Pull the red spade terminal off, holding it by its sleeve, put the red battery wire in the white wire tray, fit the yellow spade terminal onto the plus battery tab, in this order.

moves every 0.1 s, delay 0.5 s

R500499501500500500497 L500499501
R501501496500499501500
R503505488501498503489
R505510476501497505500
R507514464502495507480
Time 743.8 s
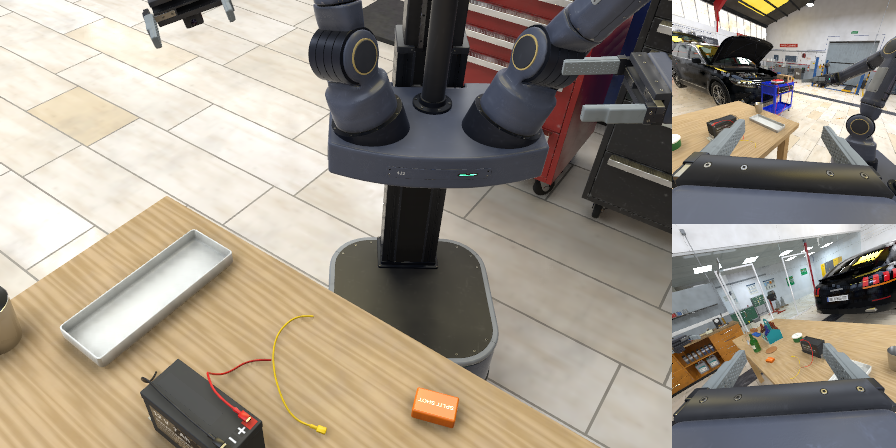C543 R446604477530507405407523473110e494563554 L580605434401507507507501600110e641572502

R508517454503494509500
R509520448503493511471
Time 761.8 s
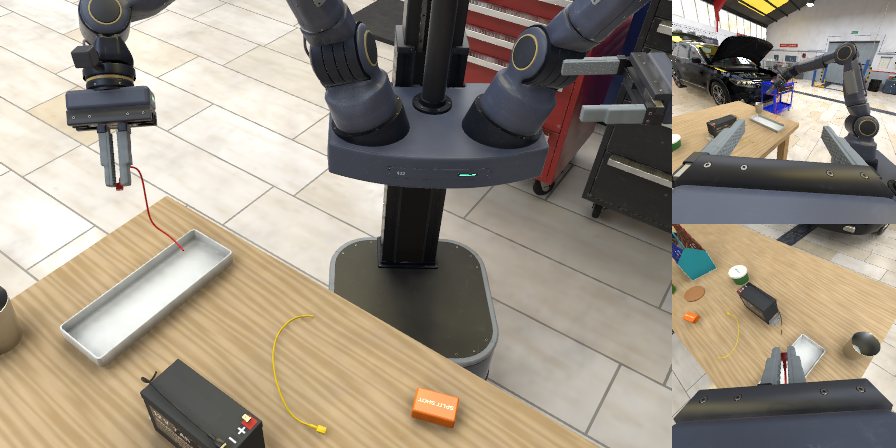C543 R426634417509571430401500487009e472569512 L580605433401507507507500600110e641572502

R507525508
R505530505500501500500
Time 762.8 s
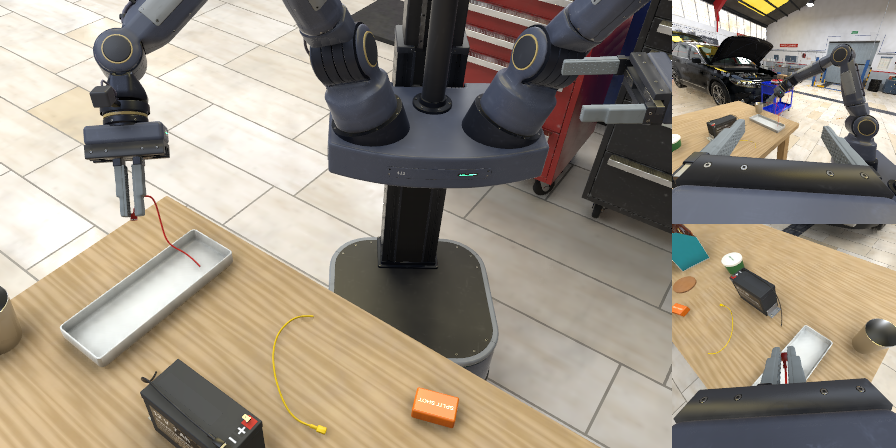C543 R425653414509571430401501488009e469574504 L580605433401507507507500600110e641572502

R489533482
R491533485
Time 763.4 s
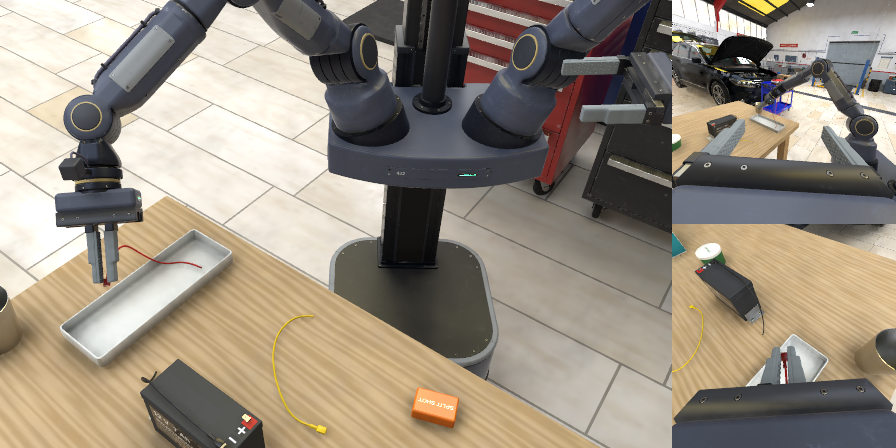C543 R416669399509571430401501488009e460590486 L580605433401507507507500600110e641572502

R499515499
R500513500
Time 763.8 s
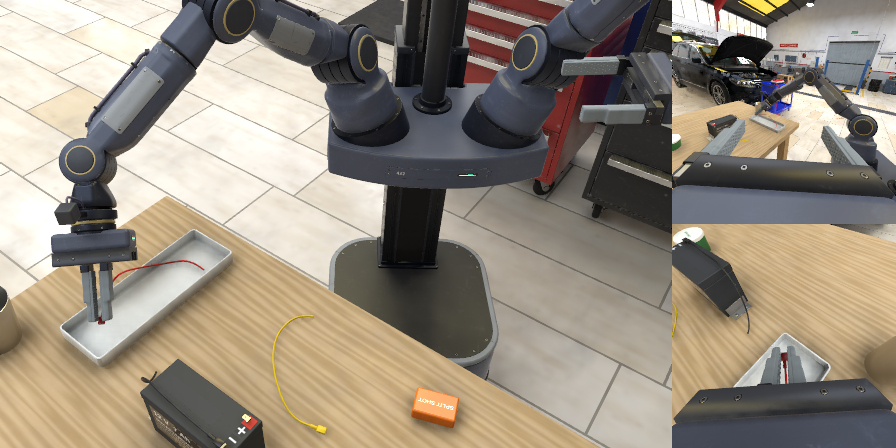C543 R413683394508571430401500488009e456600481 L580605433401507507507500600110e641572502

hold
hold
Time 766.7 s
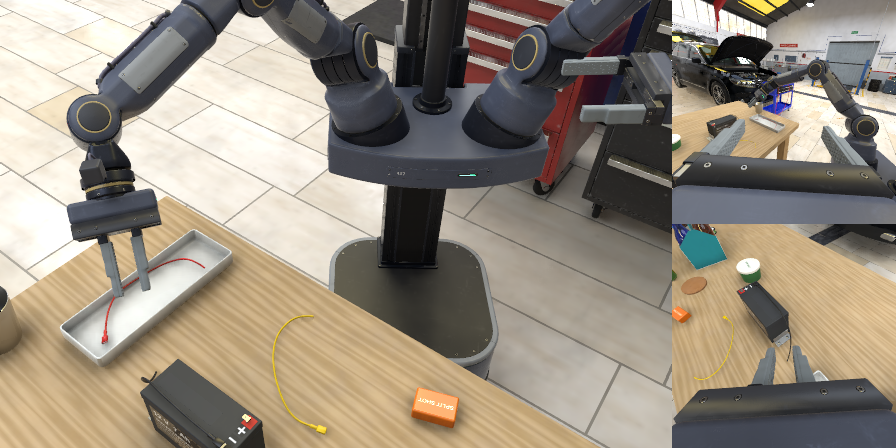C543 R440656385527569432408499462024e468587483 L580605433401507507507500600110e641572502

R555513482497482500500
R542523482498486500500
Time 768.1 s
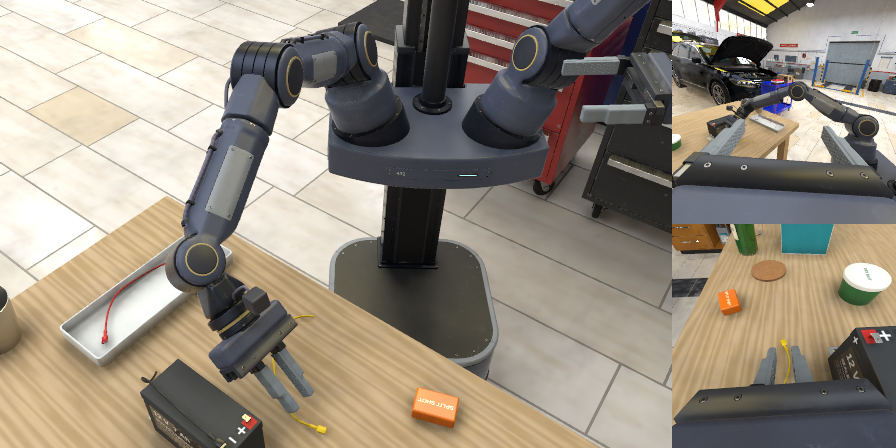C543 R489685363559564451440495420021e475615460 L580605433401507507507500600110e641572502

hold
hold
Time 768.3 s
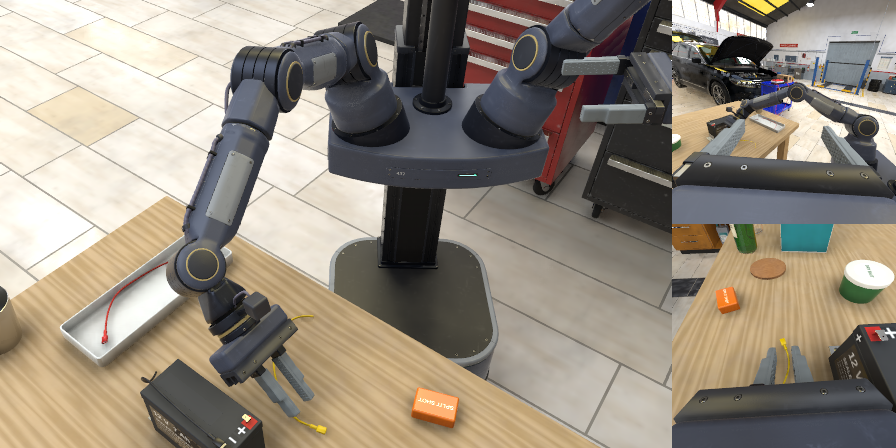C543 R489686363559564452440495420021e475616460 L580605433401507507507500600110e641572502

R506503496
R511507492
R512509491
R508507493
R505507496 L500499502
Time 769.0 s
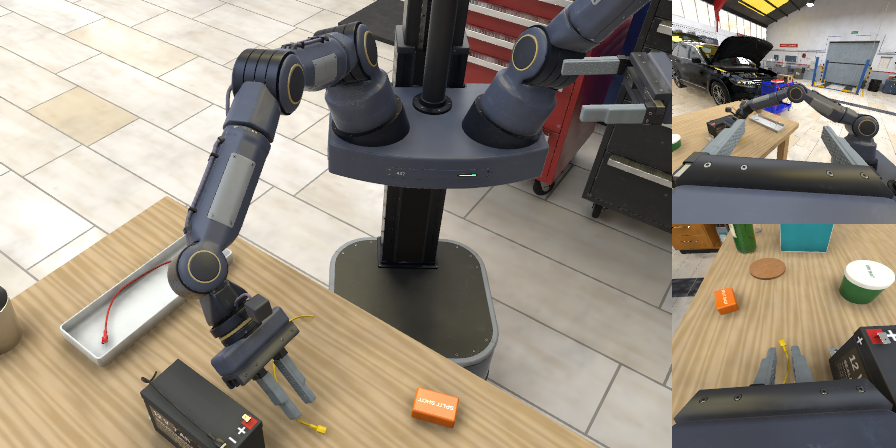C543 R492687361560564452440495420021e477618458 L580605433401507507507500600110e641572502

hold
hold
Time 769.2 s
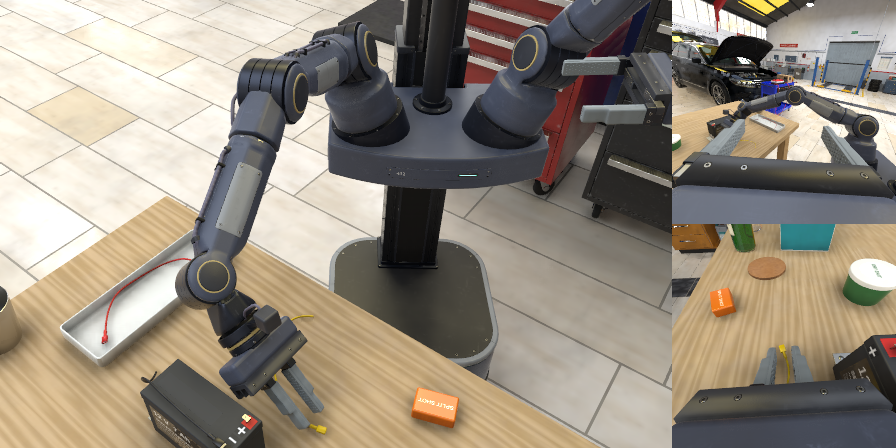C543 R494689359559564452440495420021e478621457 L580605433401507507507500600110e641572502

hold
R499500501
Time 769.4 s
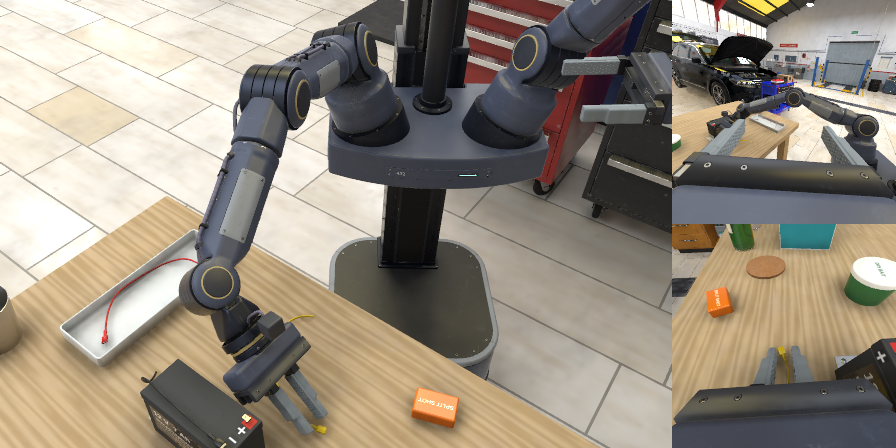C543 R494691358559564452440495420021e478622457 L580605433401507507507500600110e641572503

R499500502500500500479
hold
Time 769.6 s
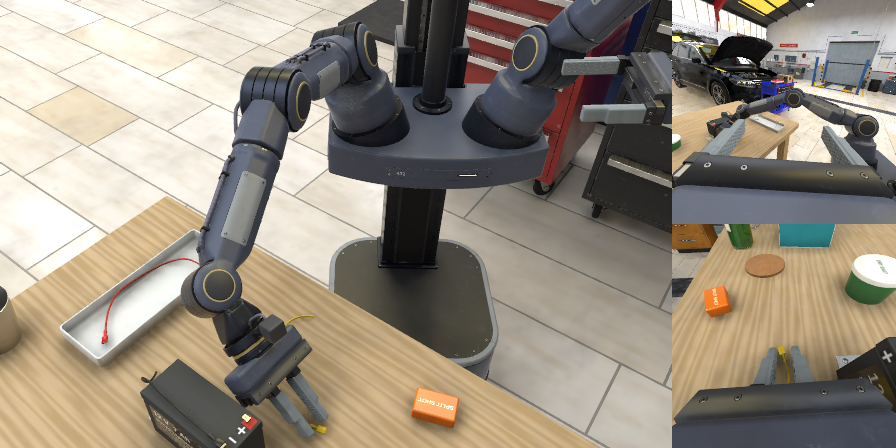C543 R494691358559564451440495420021e478622457 L580605433401507507507500600110e641572503

hold
hold
R500499501
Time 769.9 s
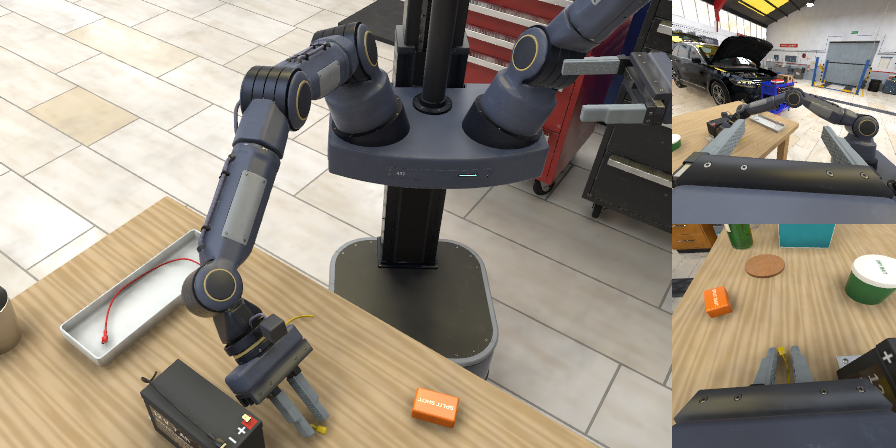C543 R494691358559564451440495420021e478622457 L580605433401507507507500600110e641572503

hold
hold
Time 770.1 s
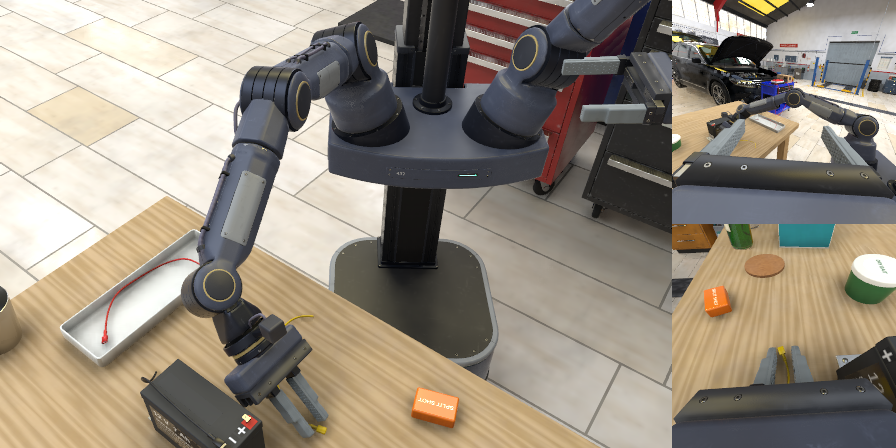C543 R494691358559564451440495420020e478622457 L580605433401507507507500600110e641572503

hold
R500491501499500500500
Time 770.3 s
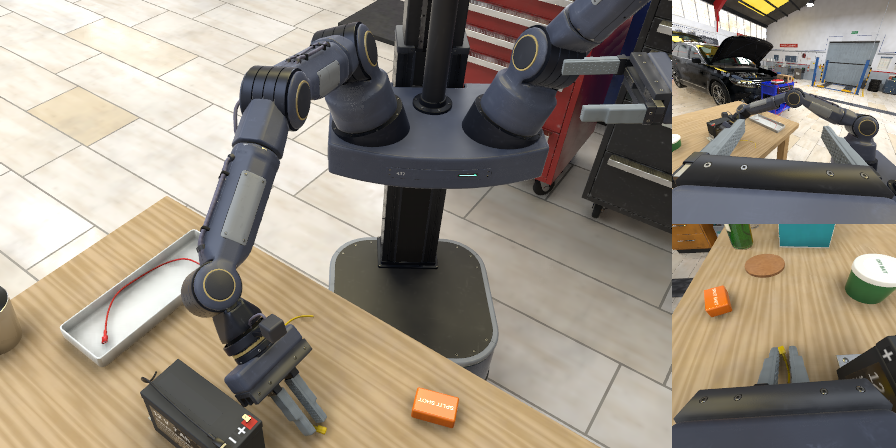C543 R494691358559564451440495420004e478622457 L580605433401507507507500600110e641572503

R499482502
R497469503499500501500
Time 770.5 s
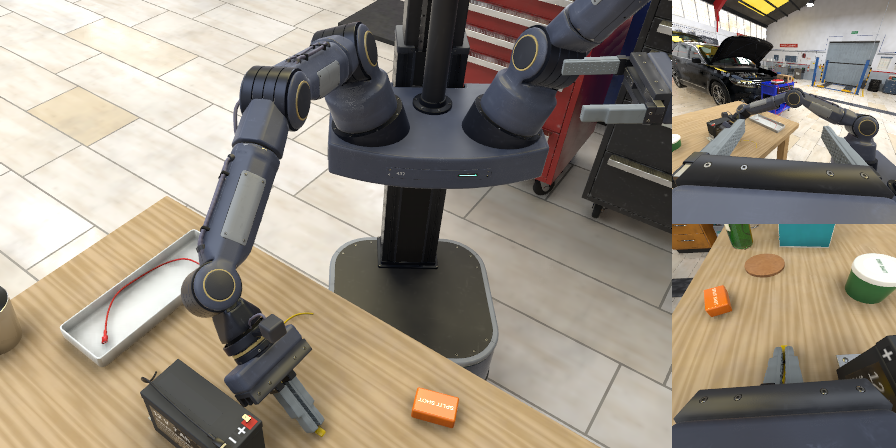C543 R494691358559564451440495420004e478622457 L580605433401507507507500600110e641572502

R496460504498501502500
R496452504498501502500
R493451504498501502500e505475509
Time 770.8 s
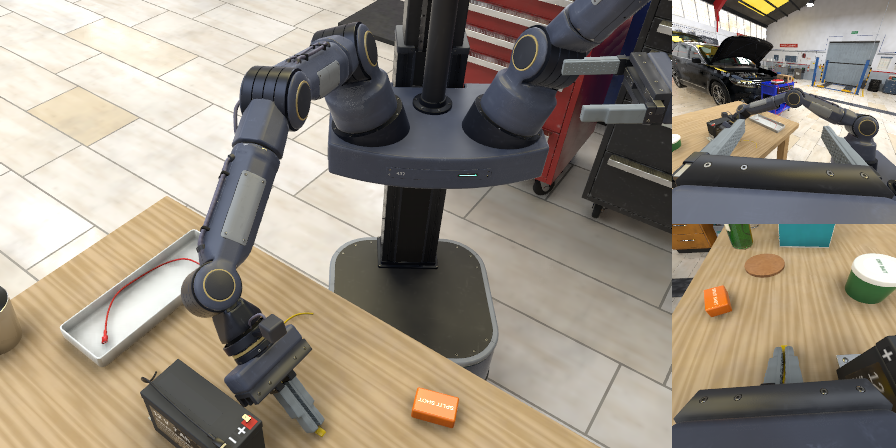C543 R494690358559564451440495420004e478621457 L580605433401507507507500600110e641572502

R484453501497501502500e502482508
R474462499496501503500
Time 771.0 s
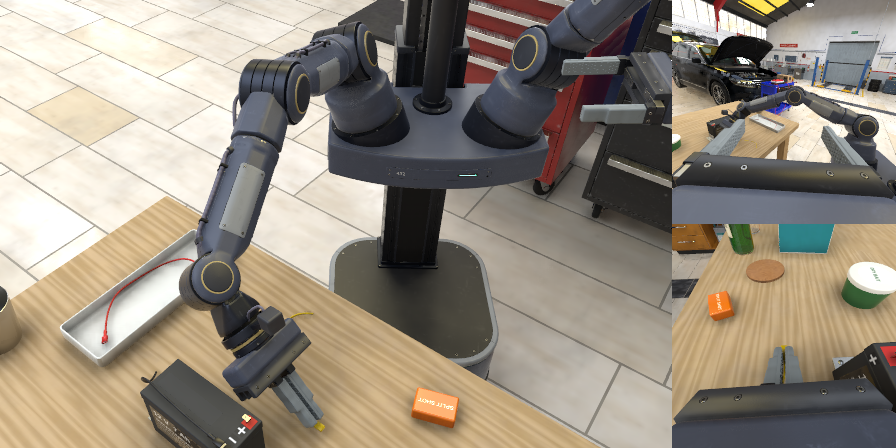C543 R493684359559564450440494421004e478617458 L580605433401507507507500600110e641572503

R462476496495502504500
R456494494495503504500
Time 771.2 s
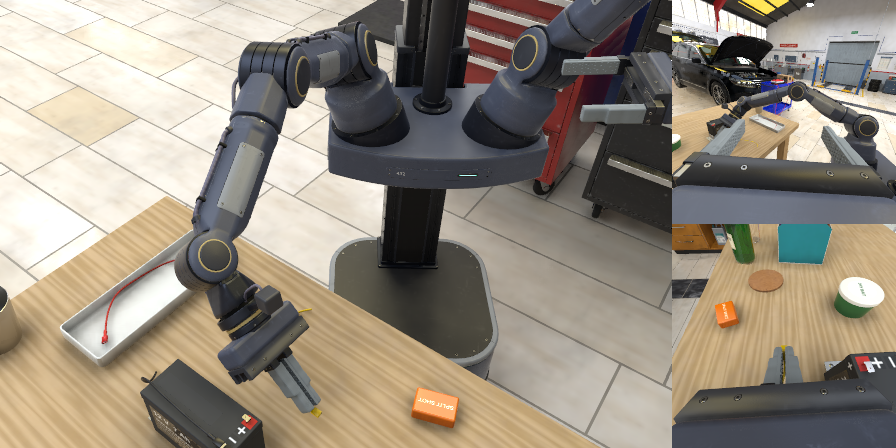C543 R492672359557564449439491421004e478611461 L580605434401507507507500600110e641572503

R458504492495502504500
R468509491495502504500
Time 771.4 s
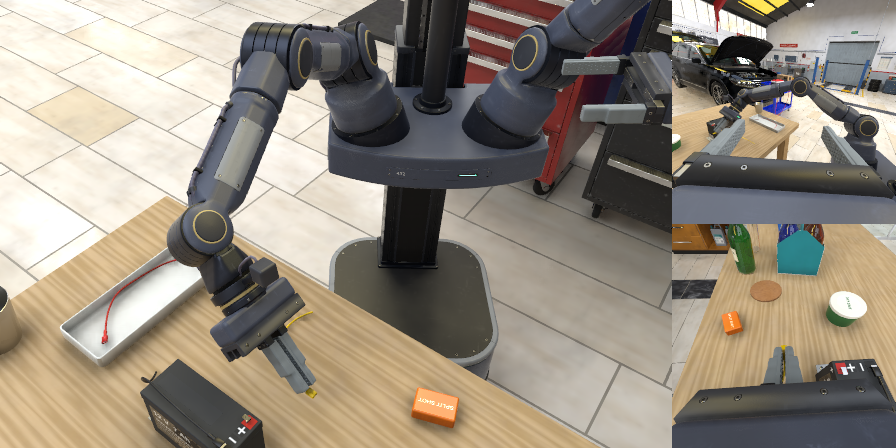C543 R488662359555564446438488422004e479606463 L580605433401507507507501600110e641572502

R483513491
R496515492
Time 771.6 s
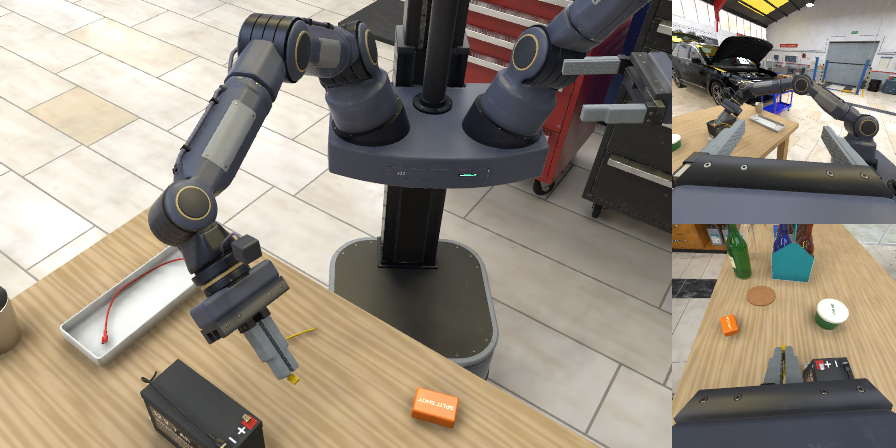C543 R480659358552564443438483424004e477606464 L580605434401507507507501600110e641572502

R503513495
R503509498
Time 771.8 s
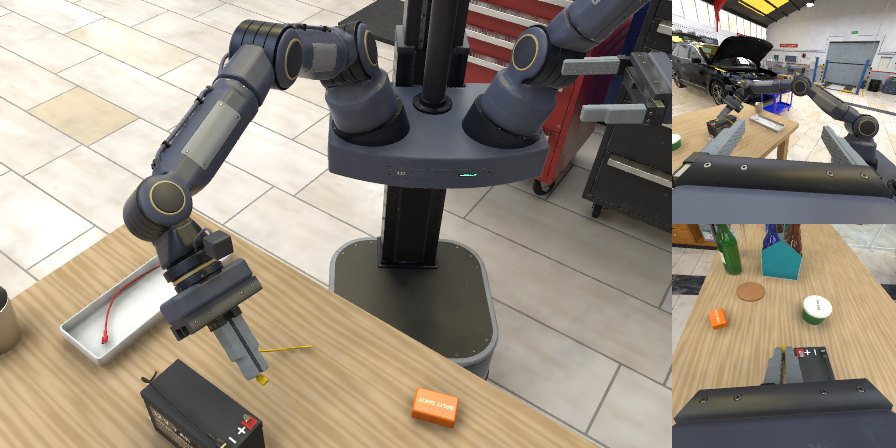C543 R471660356550563441437479425004e473611463 L580605433401507507507500600110e641572502

hold
hold
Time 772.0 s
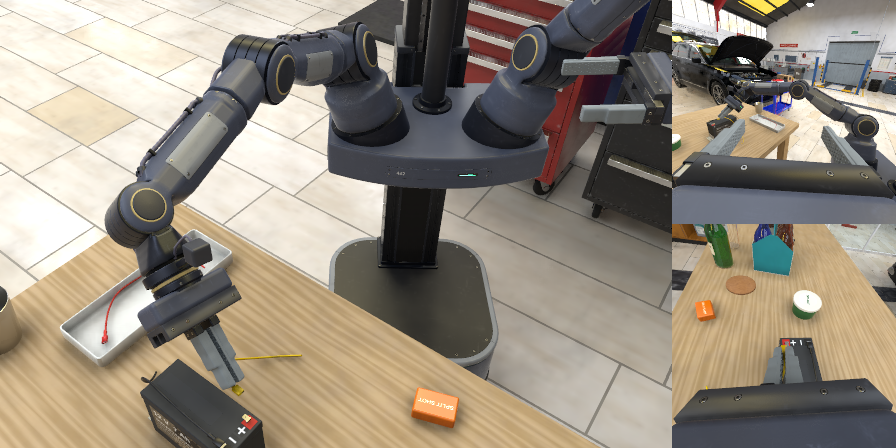C543 R468662354548563439437477426004e472616461 L580605433401507507507500600110e641572502

R500499501
hold
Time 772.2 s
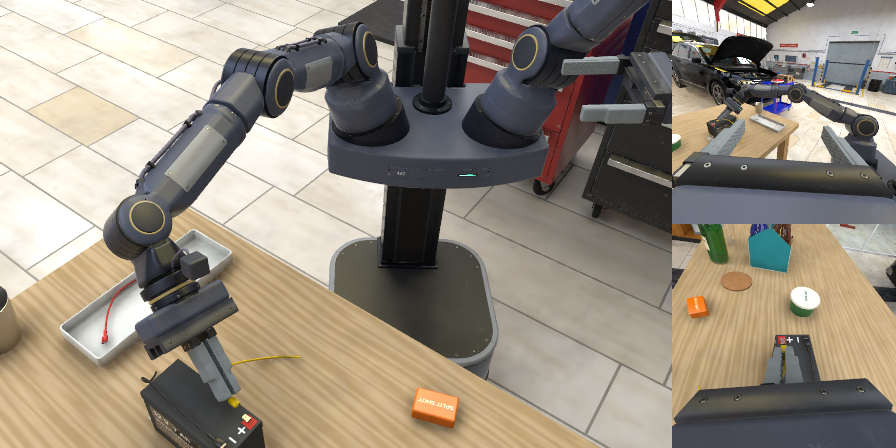C543 R469666353548563439437477426004e472619460 L580605433401507507507500600110e641572502

hold
hold
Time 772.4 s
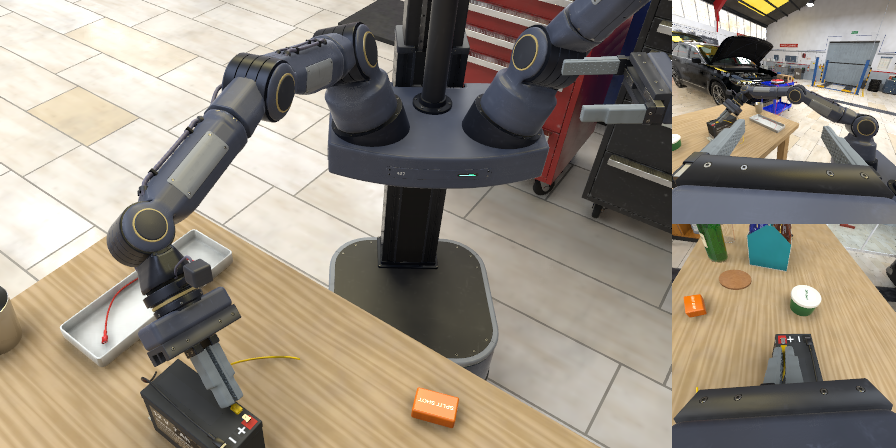C543 R469667353548563439437477426004e472620460 L580605433401507507507500600110e641572502

hold
hold
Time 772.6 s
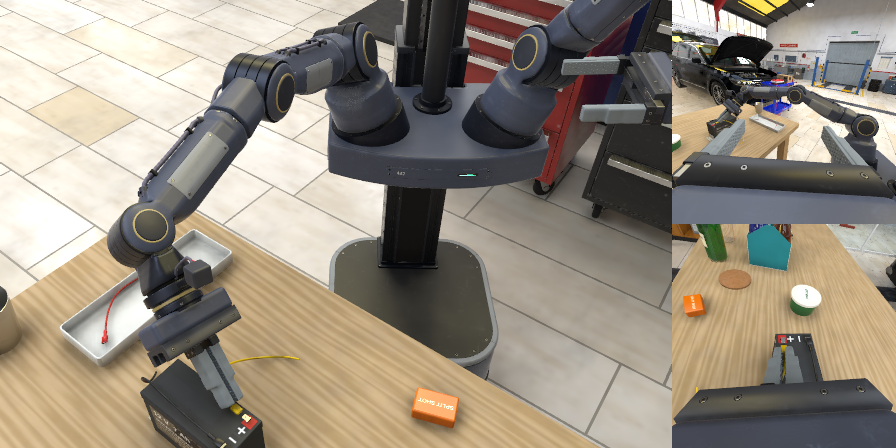C543 R469667352548563439437477426004e472620460 L580605433401507507507500600110e641572502

hold
R502499501500500501500
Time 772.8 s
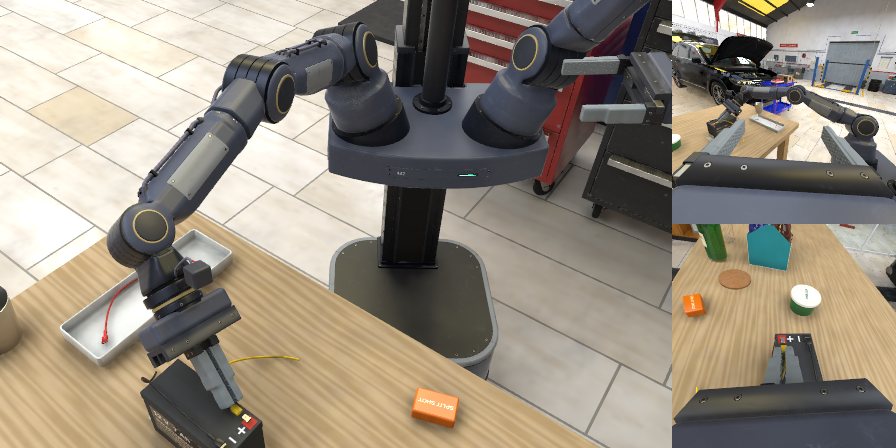C543 R469667352548563439437477426004e472620460 L580605433401507507507500600110e641572502

R503500500501500502500
R503500499
R503500499
R504499499
R505499499
R506499498
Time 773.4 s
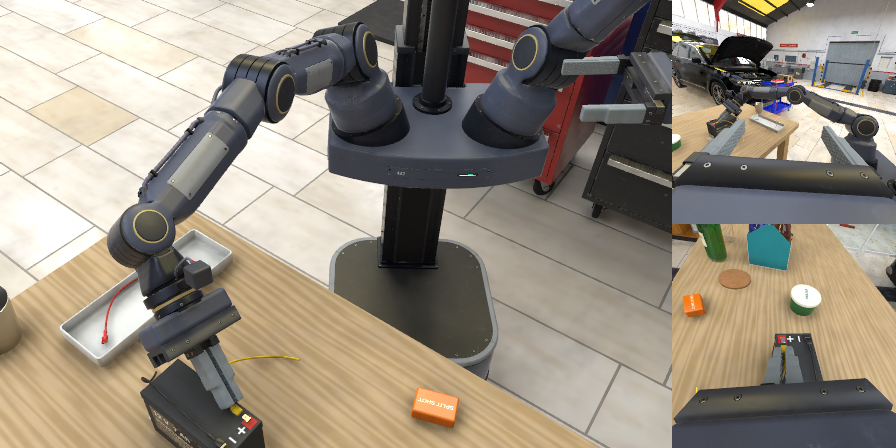C543 R470667352548563439437477426004e473620460 L580605433401507507507500600110e641572502

R508499497499499499500
hold
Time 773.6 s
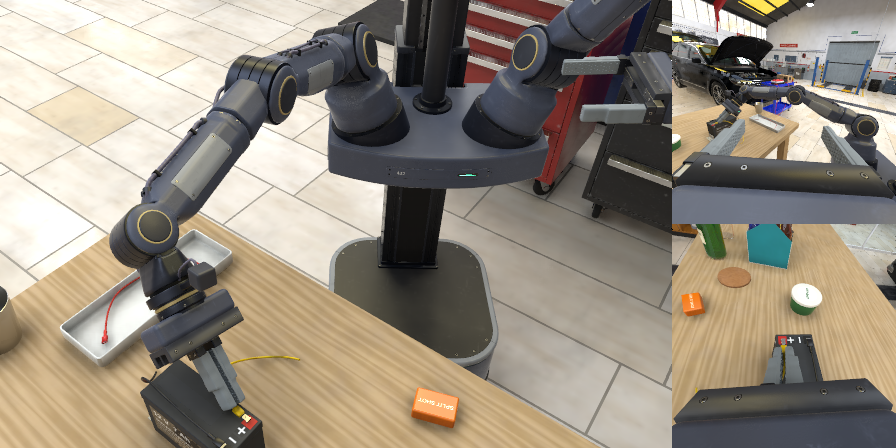C543 R470667352547564440437477426004e473621459 L580605433401507507507500600110e641572502

hold
L501500501
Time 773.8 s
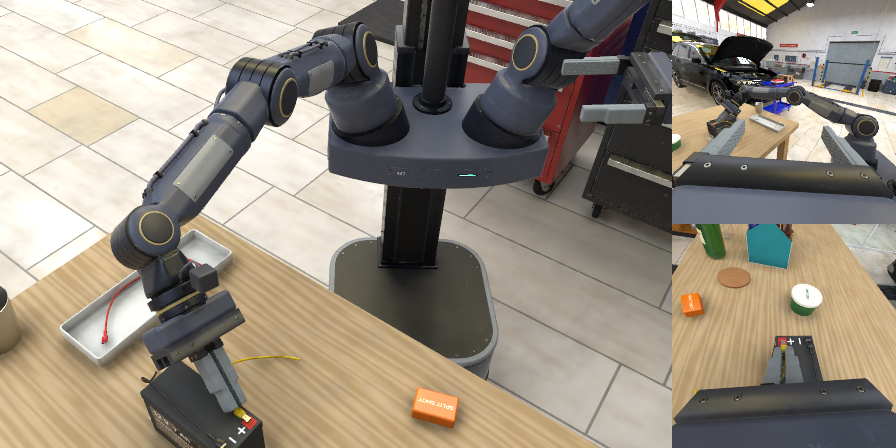C543 R471667351547565440437477426004e473621459 L580605433401507507507500600110e641572502

hold
hold
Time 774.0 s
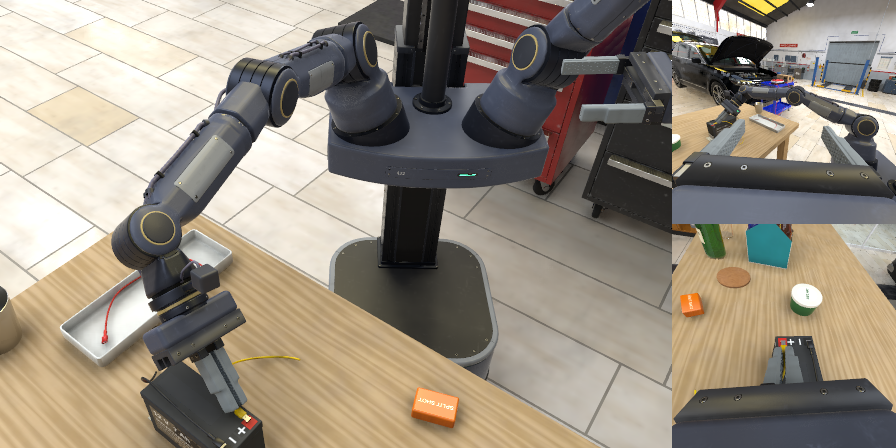C543 R471667351547565440437476426004e473622459 L580605434401507507508501600110e641572502

R510498497498499498500
R513498496498499497500
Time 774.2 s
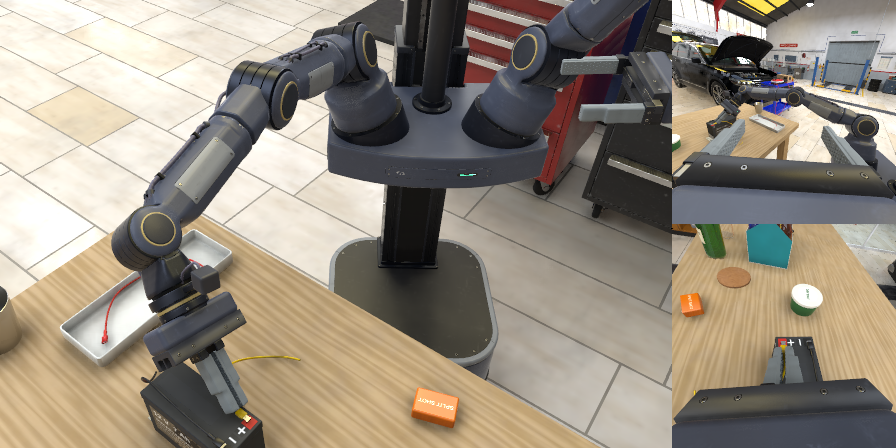C543 R471667351547565440437477426004e473622459 L580605434401507507507501600110e641572502

R517498494497499496500
R519498493497498496500
R519498493
R519498494498498497500
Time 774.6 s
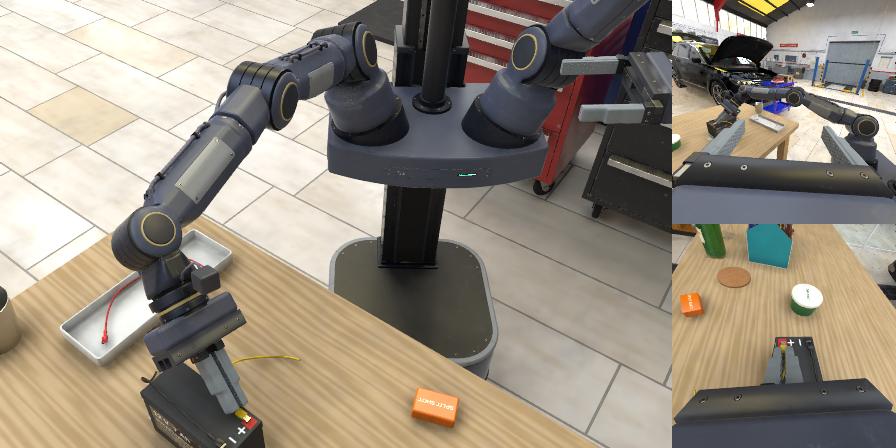C543 R471667351547565440438476426004e473622459 L580605434401507507507501600110e641572502

R520498493 L503500500
L503500500
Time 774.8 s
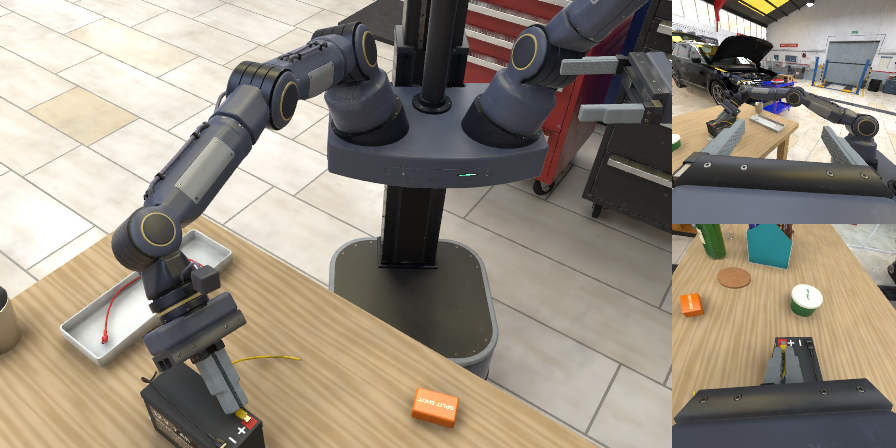C543 R471667351548564440437477426004e473622459 L579605434401507507507501600110e641572502

hold
hold
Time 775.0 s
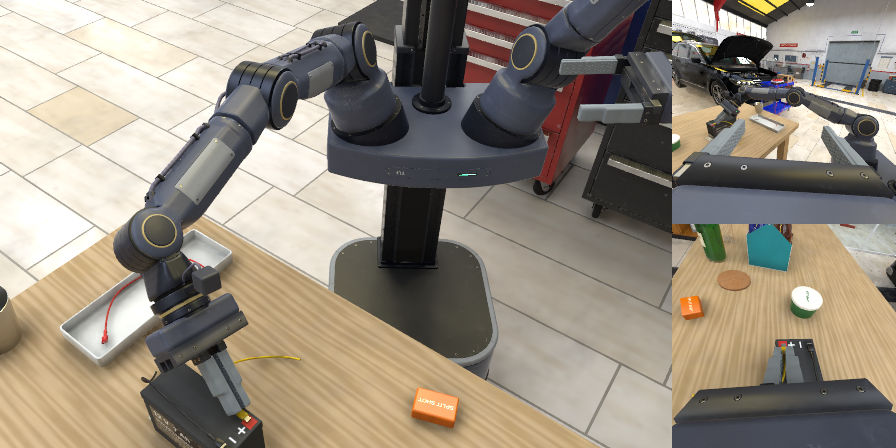C543 R472667350548563439437476426004e474623458 L579605434401507507508501600110e641572502

R520499493497498496500
R520499493497497496500
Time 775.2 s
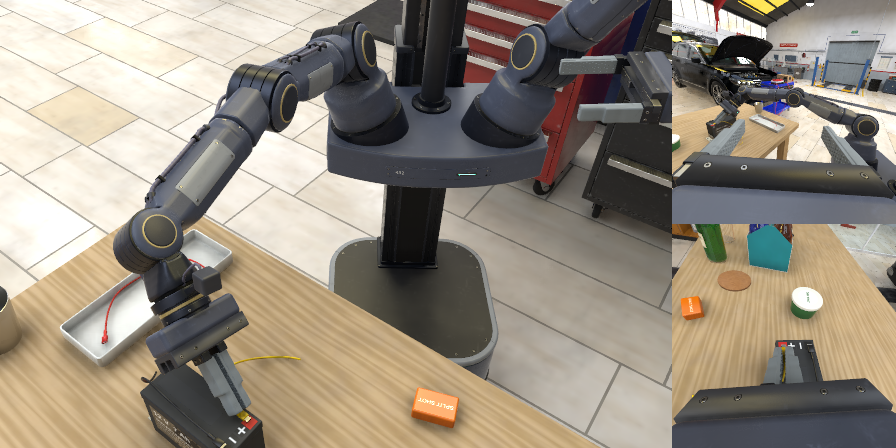C543 R472667350548563439437476426004e474623458 L579605434401507507507501600110e641572502

R520499492
R520499491497497497500
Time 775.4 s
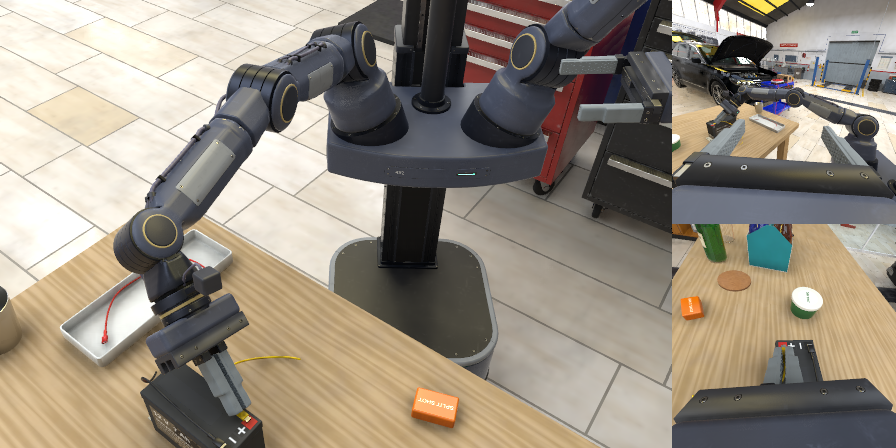C543 R472667350548563439437477426004e474623458 L579605434401507507507501600110e641572502

R519499492
hold
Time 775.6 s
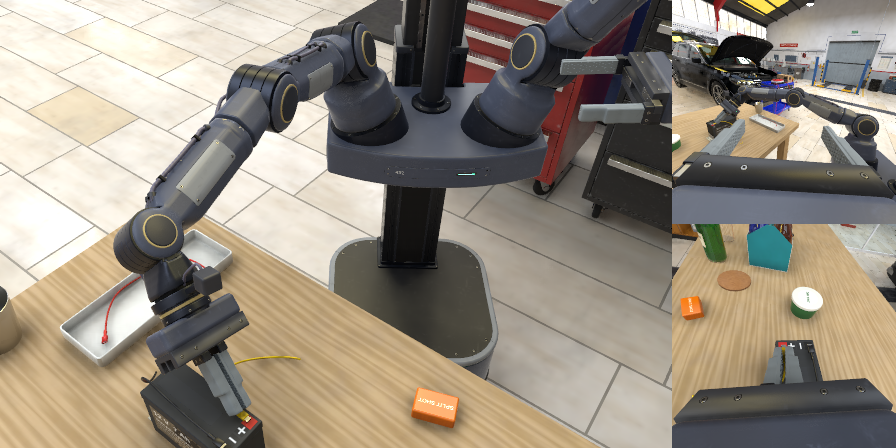C543 R472667350548563439437476426004e474623458 L580605434401507507507501600110e641572502

hold
R520500492
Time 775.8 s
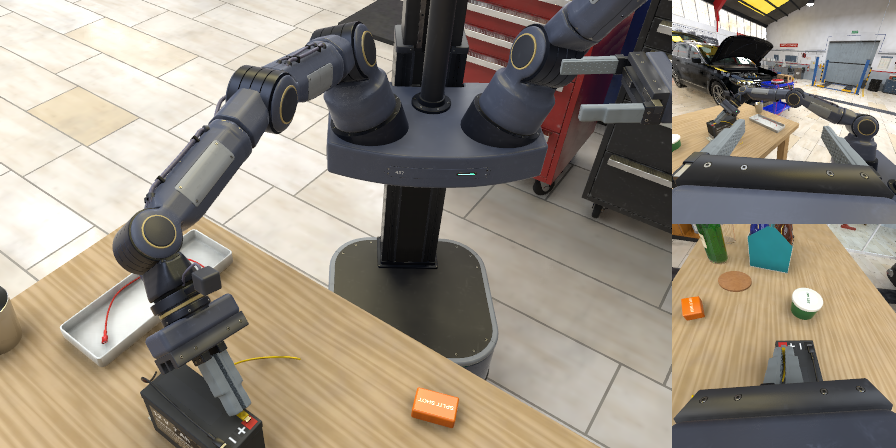C543 R472667350549563440438476425004e474625458 L580605434401507507507501600110e641572502

R521500491
R521501490
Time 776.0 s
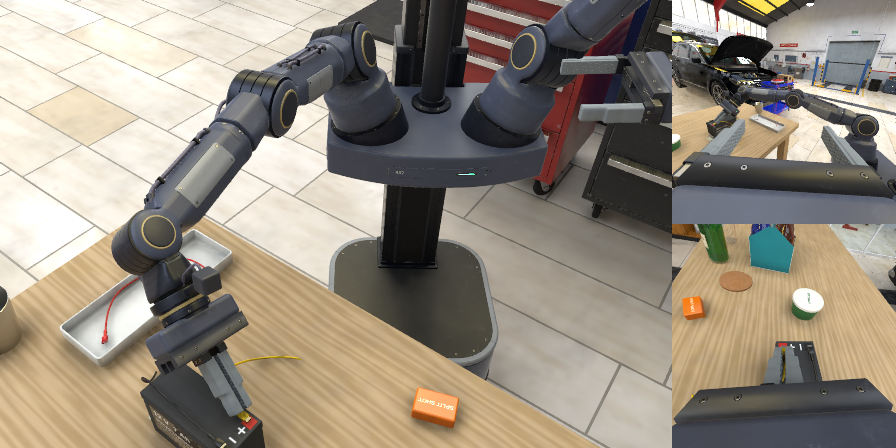C543 R472667350549563440439476425004e473626458 L580605434401507507507501600110e641572502

R522501490497498497500
hold
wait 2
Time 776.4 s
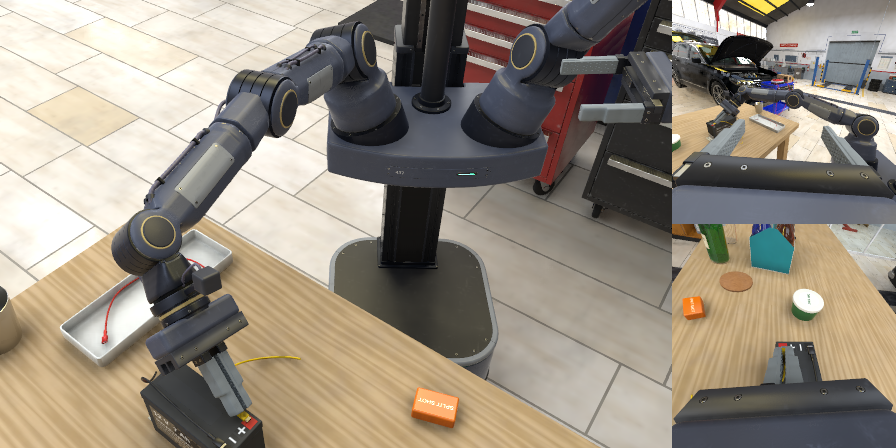C543 R472667350549563440439476425004e473626458 L579605434401507507507501600110e641572502

R513500495499499499500
R505499499499500500500
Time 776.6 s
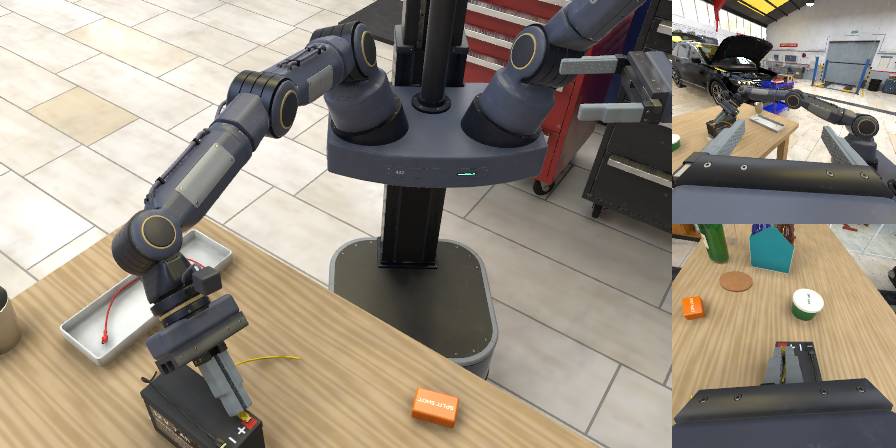C543 R473667350550562440439476425004e474627457 L579605434401507507508501600110e641572502

R501499501499500499500
R499499502
